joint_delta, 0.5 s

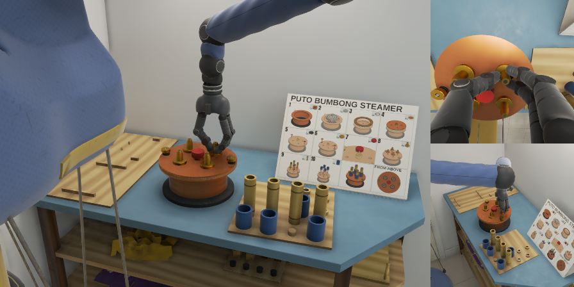R joints 84 24 -111 96 -69 -8 -114, 728 -76 140, -1 -3 -100, 9 -100 3, 8, tips 0 -14 175, 15 16 176, -15 16 176. Torso joints 909. Base. Camera -397 -613 696, 83 39 -40, 43 -90 0

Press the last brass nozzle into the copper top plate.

R516504508516482510512524t500485501i500514501m500513501 B500500500
